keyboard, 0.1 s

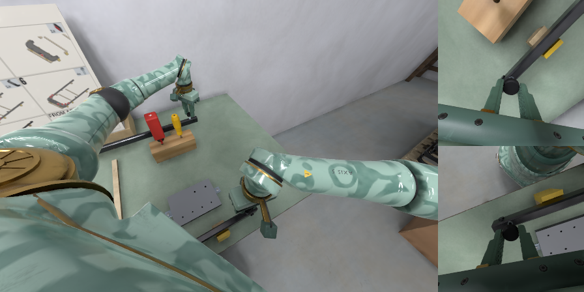R 84 444 139, 0 100 0, -94 0 -34, 26. L -144 444 583, 0 100 0, -83 0 55, 26. Base. Head 32 50. Camera 551, 0 77 64, 100 0 0

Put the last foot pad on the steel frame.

R> f2 s2 x26 L> f2 s2 x26
